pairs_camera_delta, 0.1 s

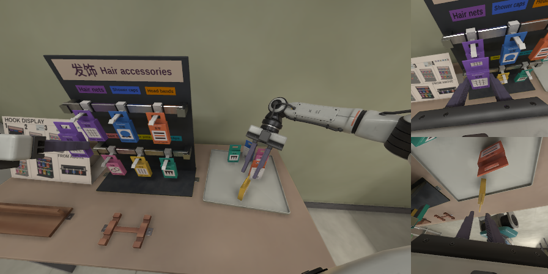R 166 131 513, -40 92 7, 79 38 -48, 33. L -396 24 413, 6 5 100, 100 5 -7, 57. Base. Head -18 38. Camera 580, 0 -79 -62

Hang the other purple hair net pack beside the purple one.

R: position x=+0 y=+0 z=+0 rotation rx=+0.3 ry=+0.1 rz=-0.1 | L: position x=-3 y=+0 z=+0 rotation rx=+0.2 ry=-0.9 rz=-0.7 grip=-4 | base forward=+0 left=+0 turn_left=+0.0
